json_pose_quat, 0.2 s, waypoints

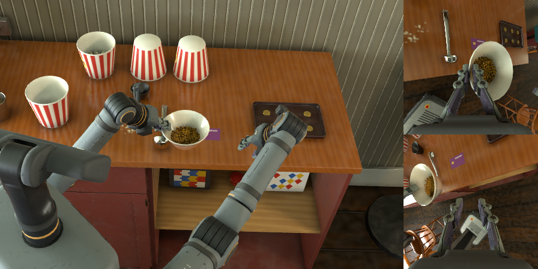R 670 21 1082, 11 51 -85, 45 -79 -42, 35. L 570 269 1052, 64 0 -77, 57 -67 47, 7. Camera -90 -485 2125, 50 45 -74, 71 -70 4
{"right": {"position": [0.670, 0.021, 1.082], "rotation": [0.246, -0.939, -0.212, -0.112], "gripper": 0.035}, "left": {"position": [0.570, 0.269, 1.052], "rotation": [0.137, 0.860, 0.379, 0.313], "gripper": 0.007}}

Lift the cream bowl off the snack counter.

{"right": {"position": [0.669, 0.046, 1.093], "rotation": [0.281, -0.920, -0.241, -0.132]}, "left": {"position": [0.585, 0.240, 1.057], "rotation": [0.164, 0.884, 0.315, 0.304], "gripper": 0.000}}
